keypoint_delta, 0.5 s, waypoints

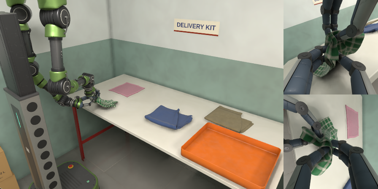R -384 767 1604, 25 67 70, 46 -72 52, 0, tips 0 -10 146, 12 8 147, -12 8 148. L -423 803 1613, 91 -10 40, 40 47 -79, 1, tips 0 10 146, 12 -9 148, -12 -7 147. Base. Camera 1704, -1 43 90, 100 2 0

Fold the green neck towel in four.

R501501499500495504496501499t500531481i500477487m500476487 L498495508503504491508507484t500470482i500525486m500524487 B500500500
